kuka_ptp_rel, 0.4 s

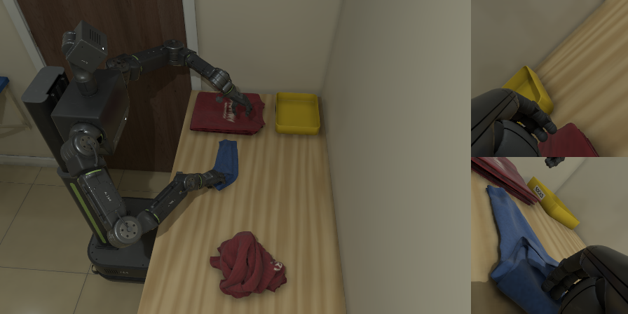R joints 43 45 -73 112 26 -35 34, 487 -52 19, 22 21 -95, 68 66 30, 34, tips 12 16 103, 18 63 106, 3 63 105, -10 64 102, -23 66 92. L joints 70 58 -74 104 52 -65 50, 575 263 133, 0 0 -100, -100 0 0, 37, tips 13 -15 104, 17 -64 105, 3 -64 105, -10 -64 103, -23 -67 91. Torso joints 707. Base. Camera 641 -968 1265, -5 65 -76, 100 8 1

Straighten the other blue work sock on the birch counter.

R: PTP_REL {A1 0.45, A2 -1.12, A3 -0.17, A4 -1.24, A5 0.28, A6 0.00, A7 -0.30}
R: GRIP(19.8)
R: SET_thumb({thumb_x 0.3, thumb_y 5.0, thumb_z 0.0})
R: SET_index({index_x 0.0, index_y -8.2, index_z -1.1})
R: SET_middle({middle_x 0.0, middle_y -6.7, middle_z 0.0})
R: SET_ring({ring_x 0.0, ring_y -6.7, ring_z 0.0})
R: SET_little({little_x -0.1, little_y -6.7, little_z 0.0})
L: GRIP(37.1)
